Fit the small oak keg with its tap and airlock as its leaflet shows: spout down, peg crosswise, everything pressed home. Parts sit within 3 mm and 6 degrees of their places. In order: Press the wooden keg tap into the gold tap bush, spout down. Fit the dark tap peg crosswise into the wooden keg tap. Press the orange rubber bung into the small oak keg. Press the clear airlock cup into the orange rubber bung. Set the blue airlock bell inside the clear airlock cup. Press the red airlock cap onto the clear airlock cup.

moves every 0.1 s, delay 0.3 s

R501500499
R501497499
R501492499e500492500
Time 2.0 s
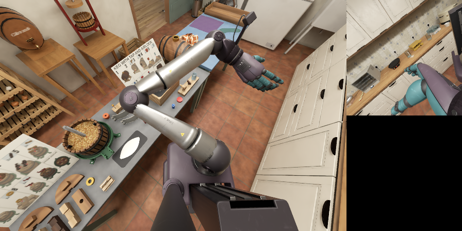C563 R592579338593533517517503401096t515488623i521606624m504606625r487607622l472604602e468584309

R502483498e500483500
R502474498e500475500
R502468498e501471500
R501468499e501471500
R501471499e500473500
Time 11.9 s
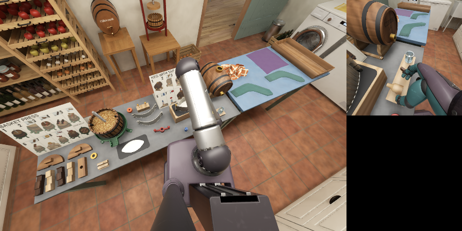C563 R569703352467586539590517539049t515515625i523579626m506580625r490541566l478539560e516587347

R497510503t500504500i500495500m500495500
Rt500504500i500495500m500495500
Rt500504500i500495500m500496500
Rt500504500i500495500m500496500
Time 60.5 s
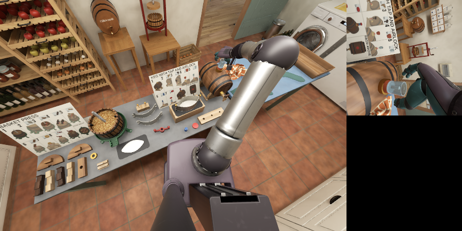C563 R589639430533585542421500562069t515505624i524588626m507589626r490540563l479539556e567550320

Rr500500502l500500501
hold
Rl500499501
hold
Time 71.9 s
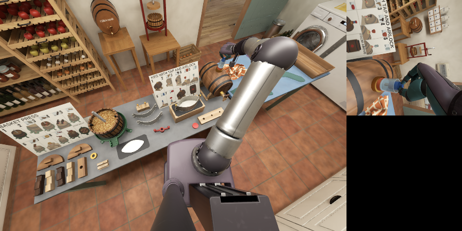C563 R592639434532584544421498562001t515534625i516557626m507544566r490541559l479540554e571555323

hold
hold
R500499499
hold
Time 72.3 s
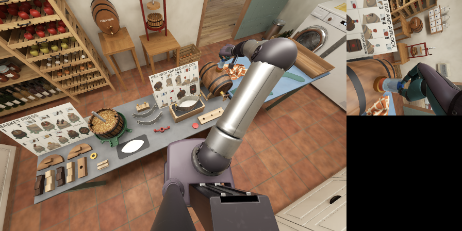C563 R592640434532584544421498562001t515534625i516557626m507544566r490541559l479540554e571555324

hold
R501500501
R501500502
hold
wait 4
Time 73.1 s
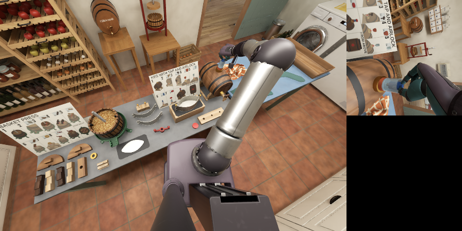C563 R593640435532584544421498562001t515534625i516557626m507544566r490541559l479540554e571556324

hold
R500499498
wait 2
Rt500503499i500497499
Rt500499500i500499500
Rt500498500i500502500
Rt500496500i500503500
Rt500497500
hold
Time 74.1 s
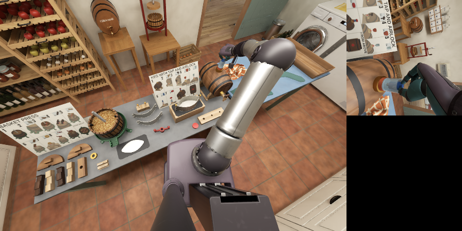C563 R593640435532584544421498562002t515534624i516558626m507544566r490541559l479540554e571556324

R500497498t500497501
R499493498t500496501i499502500
R498487497e499494496
R498481496t500496501
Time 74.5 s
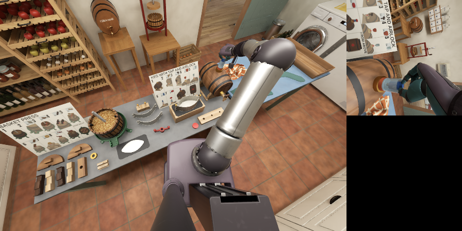C563 R593640435532584544421498562003t515533624i516559626m507544566r490541559l479540554e571556324

R498482496t500501500i500501500m500500502r500500502l500500502
R498488497m500501503r500499503l500500503
Rt500503499m500501504r500498503l500500503
Rm500500502r500499503l500500503
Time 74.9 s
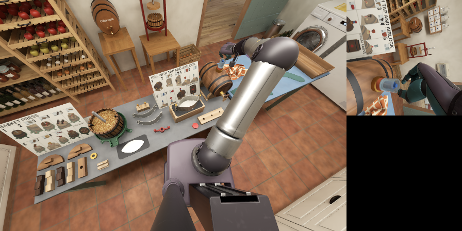C563 R592635434532584544421498562008t515529625i515561626m507544567r490541560l478540554e570554322

Rm500500502
R500498499m500500502r500500502
R499495495t500488500i499512500r500501502l500500501
R497490489t500476500i499524500m500500502
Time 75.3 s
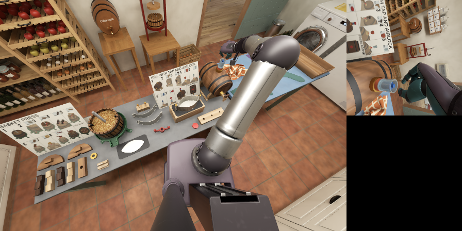C563 R592635434532584544421498562005t515532624i516562626m507545570r490539564l478540558e570553322

R493493476500499500500t500472500i499528500l501499501
R489506462499498500500
R487521450m500499502
R487529444498498501500i501502500e511485471
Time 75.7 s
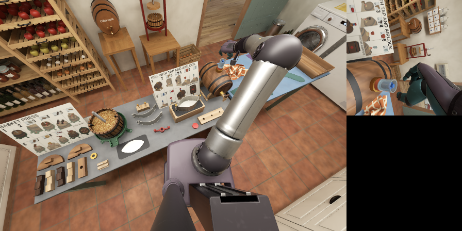C563 R591632431532584544421498561037t515512625i514583626m507545573r490540566l478540559e569550319

R486532442498498501500e515488470
R486532442498497501500
R485533442498497501500
R485532443498497501500
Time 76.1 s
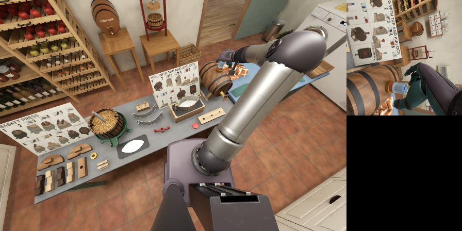C563 R586641414531585543420499560050t515502624i515592626m507544575r490540566l479539559e572544309

R484533443498498501500
R483534444498498501500e523502477
R482535444498497501500e527506477
R481535445498497501500e531511478
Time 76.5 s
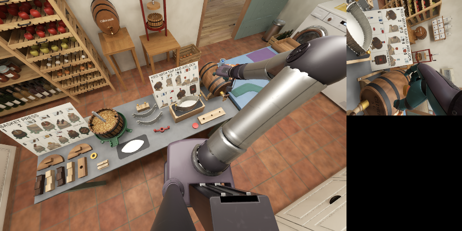C563 R581652394529586543418499557050t515502624i515592626m507544575r490540566l479539559e577542300

R479536447498497501500e533515480
R477537448498497501500e534519483
R475538450497497501500
R473539451497497501500
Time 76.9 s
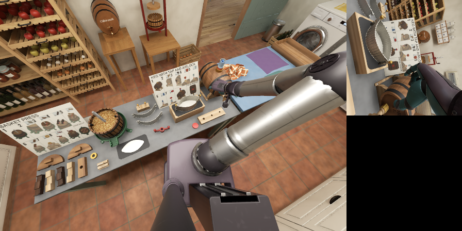C563 R575663378527587542417499555050t515502624i515592626m507544575r490540566l479539559e584544294

R471540454498497501500
R469541456498496501500
R468542459498496501500
R468542460
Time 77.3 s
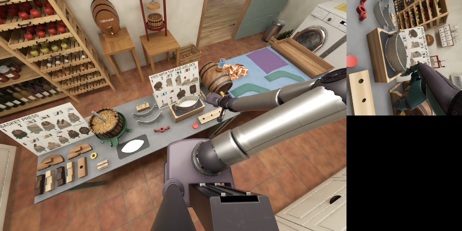C563 R567676361524588540415499552050t515502624i515592626m507544575r490540566l479539559e594550291

R468543463498497500500
R470545466498497500500
R473547471498497500500
R477550476498498501500e510566538
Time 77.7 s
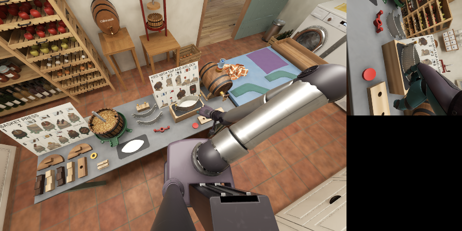C563 R556691347521589539413499549050t515502624i515592626m507544575r490540566l479539559e596559303

R484548485498498501500e509563528
R492542495e506552519
R498530501e504533511
R500516502
